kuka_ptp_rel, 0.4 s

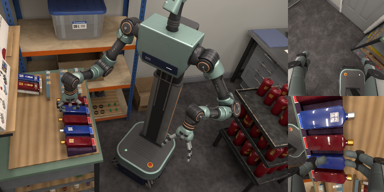R joints 16 19 99 16 -110 44, 498 -349 141, 7 -7 -100, 74 -67 10, 40, tips 0 -30 130, 12 27 131, -12 27 131. L joints -11 41 137 32 -92 119, 421 310 212, 43 0 -90, 0 -100 0, 126, tips 0 75 145, 12 -74 147, -12 -74 147. Torso joints 785. Base. Camera 1209 422 1331, -65 -29 -71, -52 85 13

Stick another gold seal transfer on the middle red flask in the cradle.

R: PTP_REL {A1 -9.04, A2 20.59, A3 -0.40, A4 21.13, A5 10.11, A6 3.28}
R: GRIP(33.0)
R: SET_thumb({thumb_x 0.0, thumb_y 4.3, thumb_z -0.5})
R: SET_index({index_x 0.0, index_y -3.1, index_z -0.9})
R: SET_middle({middle_x 0.0, middle_y -1.7, middle_z -0.9})
L: PTP_REL {A1 0.05, A2 -0.09, A3 -0.04, A4 -0.04, A5 -0.06, A6 -0.08}
